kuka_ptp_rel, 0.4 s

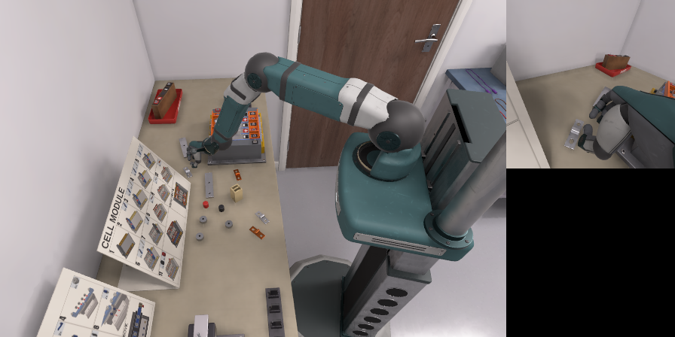R joints 20 79 78 -22 41, 694 -196 31, 36 29 -89, 62 -78 0, 7, tips 18 32 107, 18 63 108, 7 44 74. Torso joints 845. Base. Camera 244 579 936, 16 -65 -74, -97 -22 -1

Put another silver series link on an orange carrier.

PTP_REL {A1 -0.01, A2 2.77, A3 -2.61, A4 -0.16, A5 0.00}
GRIP(6.8)
